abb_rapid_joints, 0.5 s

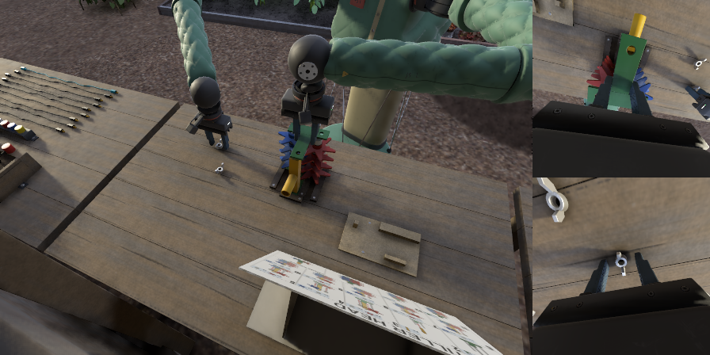R joints 96 30 -110 91 -86 73 -143, 839 -88 17, 0 0 -100, 38 -92 0, 47. L joints 99 49 -94 106 96 -91 80, 765 227 197, 0 0 -100, 39 -92 0, 32. Torso joints 591. Camera 1178 544 698, -40 -47 -79, -71 70 -6
T_ROB_R: MoveAbsJ [95.9,30.0,-109.9,91.3,-85.7,72.8,-142.6], vmax, fine, tool0;
T_ROB_R: g_MoveTo 46.8;
T_ROB_L: MoveAbsJ [99.4,48.7,-94.1,106.0,96.2,-91.1,80.0], vmax, fine, tool0;
T_ROB_L: g_MoveTo 31.7;
Set_torso [590.6];

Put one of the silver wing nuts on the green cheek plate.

T_ROB_R: MoveAbsJ [95.6,30.1,-109.9,91.2,-85.8,72.4,-142.7], vmax, fine, tool0;
T_ROB_R: g_MoveTo 0.0;
T_ROB_L: MoveAbsJ [98.5,47.8,-94.1,107.8,95.5,-90.5,82.6], vmax, fine, tool0;
T_ROB_L: g_MoveTo 21.7;
